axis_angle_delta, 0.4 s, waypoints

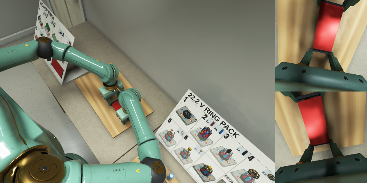R 446 -171 29, 2 6 -100, 97 -23 1, 50. L 476 -42 29, -2 -10 -99, -97 25 -1, 50. Base. Camera 140 -449 878, 45 34 -83, 64 -76 3

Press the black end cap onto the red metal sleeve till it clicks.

right position: 0.1 0.7 -0.1; rotation: 0.96 -0.15 0.24 1.1; gripper: 3.5
left position: -0.2 -0.8 0.0; rotation: -0.81 0.55 0.20 0.9; gripper: 3.5
base: 0.0 0.0 0.0
